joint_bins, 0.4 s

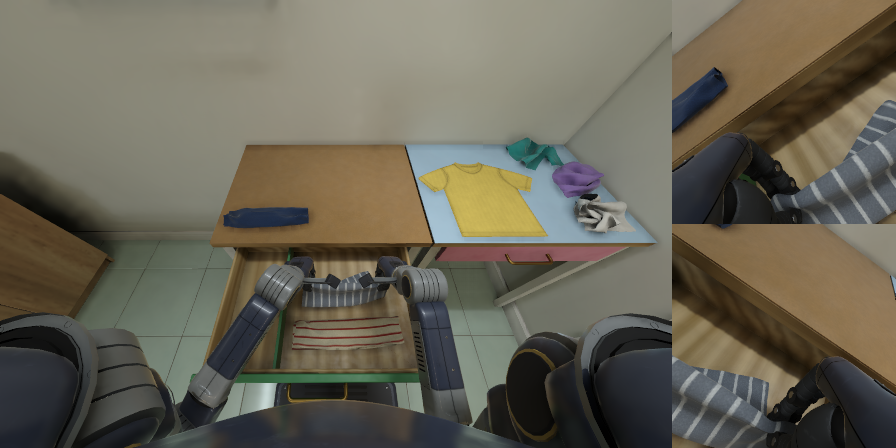R joints 21 -19 -27 121 -4 -73 4, 345 -127 742, -12 11 -99, 99 2 -12, 0, tips 15 33 124, 23 47 125, 6 47 124, -10 43 56, -22 41 51. L joints -46 -12 14 118 -10 -78 34, 344 77 741, -12 -9 -99, -99 1 12, 0, tips 15 -32 124, 24 -47 124, 6 -46 125, -10 -43 56, -22 -41 51. Torso joints 527. Base. Head 0 54. Camera 104 0 1378, 58 0 -81, 0 -100 0

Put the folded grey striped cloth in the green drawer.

127 134 121 117 124 130 138 0 128 128 128 128 128 128 128 128 128 128 128 128 128 128 128 132 128 134 121 134 133 118 0 128 128 128 128 128 128 128 128 128 128 128 128 128 128 128 128 128 128 128 128 128
